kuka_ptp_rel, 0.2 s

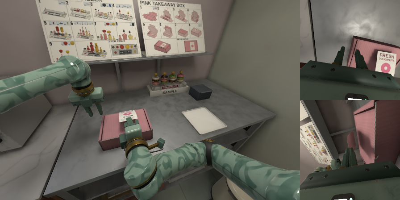R joints 57 18 -76 132 11 -125 -159, 499 -36 133, 99 3 -13, -13 1 -99, 0. L joints 108 21 -86 76 128 -115 90, 603 104 128, 9 -1 -100, -5 -100 0, 32. Torso joints 232. Base. Head -18 35. Camera 197 -27 443, 78 -25 -57, -31 -95 0

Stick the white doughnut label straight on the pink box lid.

R: PTP_REL {A1 0.37, A2 0.04, A3 -1.64, A4 -1.24, A5 0.01, A6 -1.18, A7 2.72}
L: PTP_REL {A1 0.07, A2 -3.24, A3 -0.33, A4 -2.08, A5 -0.17, A6 0.35, A7 0.97}
